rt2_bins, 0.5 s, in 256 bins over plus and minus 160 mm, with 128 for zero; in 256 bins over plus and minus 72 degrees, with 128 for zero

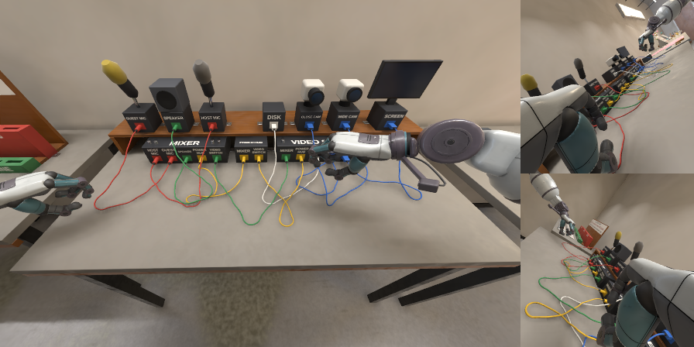R 609 -175 139, 26 36 -90, 36 82 44, 9, tips 24 37 133, 26 79 135, 9 54 92. L 550 511 67, 32 -39 -86, -53 68 -51, 9, tips 24 -38 133, 26 -79 135, 8 -54 93. Base. Head 0 45. Camera 246 0 482, 71 0 -71, 0 -100 0

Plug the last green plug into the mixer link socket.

0 115 35 111 131 129 121 236 128 128 128 128 128 128 128 128 128 128 128 128 128 128 128 235 128 128 128 128 128 128 128 128 128 128 128 128 128 128
